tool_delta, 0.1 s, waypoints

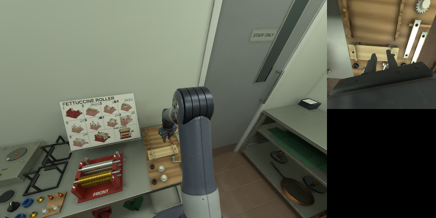R 23 639 522, -4 100 5, 81 0 58, 30. Base. Camera 749, 0 59 81, 100 0 0

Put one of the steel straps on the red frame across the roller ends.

R490557517498501519500 B500500500
